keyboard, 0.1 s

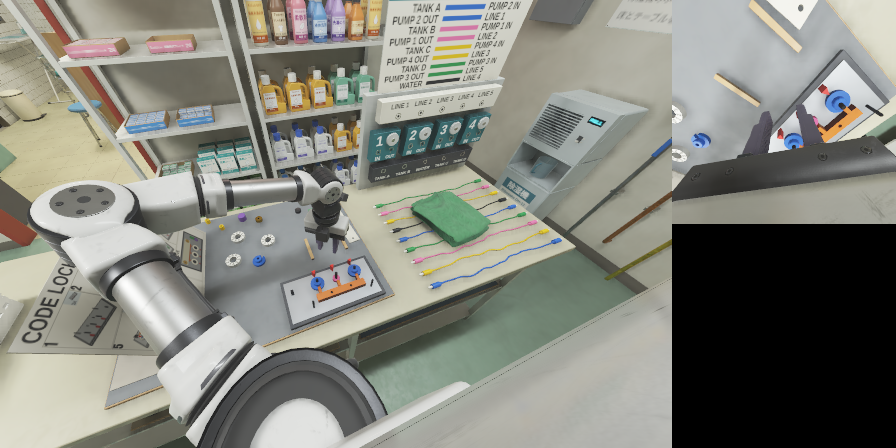R -24 532 404, 0 100 0, 96 0 -30, 35. Base. Camera 630, 0 73 68, 100 0 0

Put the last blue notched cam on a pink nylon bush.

> a18 w1
